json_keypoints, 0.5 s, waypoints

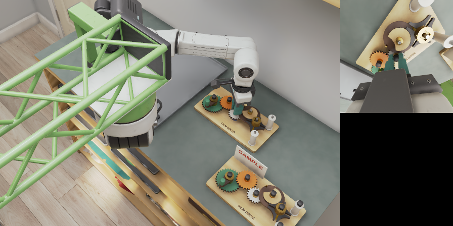R 767 -35 887, 0 0 -100, -60 -80 0, 15. Base. Camera 50 -431 1916, 42 43 -80, 70 -71 -2
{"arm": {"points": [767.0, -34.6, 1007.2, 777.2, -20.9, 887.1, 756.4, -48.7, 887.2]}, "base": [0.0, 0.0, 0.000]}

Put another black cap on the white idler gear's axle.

{"arm": {"points": [767.4, -34.5, 1005.7, 781.1, -15.9, 885.7, 753.2, -53.3, 885.8]}, "base": [0.1, 0.0, 0.000]}
